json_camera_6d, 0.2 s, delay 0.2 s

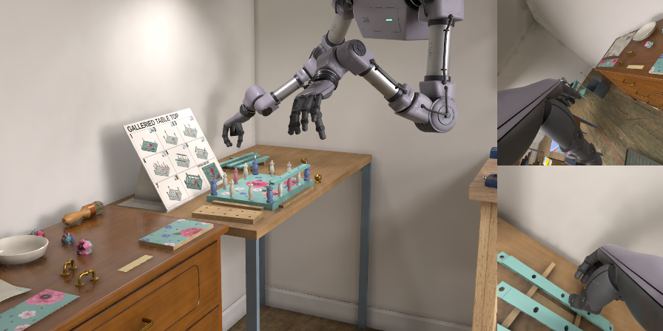R -60 -88 2620, 3 97 22, -85 -9 52, 28, tips 15 25 124, 22 68 125, 5 68 125, -11 40 66, -27 37 59. L 149 -82 1604, 3 99 -13, 66 8 75, 96, tips 15 12 123, 26 -105 124, 5 -106 125, -16 -106 122, -40 -102 103. Base. Camera 604, -1 -97 -23
{"right": {"position": [-0.060, -0.088, 2.620], "rotation": [-0.532, 0.203, -0.822, -0.846, -0.094, 0.525], "gripper": 0.028, "thumb": [0.015, 0.025, 0.124], "index": [0.022, 0.068, 0.125], "middle": [0.005, 0.068, 0.125], "ring": [-0.011, 0.040, 0.066], "little": [-0.027, 0.037, 0.059]}, "left": {"position": [0.149, -0.082, 1.604], "rotation": [-0.753, 0.108, 0.649, 0.657, 0.081, 0.749], "gripper": 0.096, "thumb": [0.015, 0.012, 0.123], "index": [0.026, -0.105, 0.124], "middle": [0.005, -0.106, 0.125], "ring": [-0.016, -0.106, 0.122], "little": [-0.040, -0.102, 0.103]}, "base": [0.000, 0.000, 0.000]}

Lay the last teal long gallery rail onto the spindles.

{"right": {"position": [-0.059, -0.085, 2.617], "rotation": [-0.533, 0.202, -0.822, -0.846, -0.093, 0.525], "gripper": 0.028, "thumb": [0.015, 0.025, 0.124], "index": [0.023, 0.069, 0.125], "middle": [0.005, 0.069, 0.125], "ring": [-0.011, 0.040, 0.065], "little": [-0.027, 0.037, 0.059]}, "left": {"position": [0.150, -0.082, 1.601], "rotation": [-0.753, 0.109, 0.649, 0.658, 0.081, 0.749], "gripper": 0.096, "thumb": [0.015, 0.012, 0.123], "index": [0.026, -0.105, 0.124], "middle": [0.005, -0.106, 0.125], "ring": [-0.016, -0.106, 0.122], "little": [-0.040, -0.102, 0.103]}, "base": [0.001, 0.002, 0.000]}
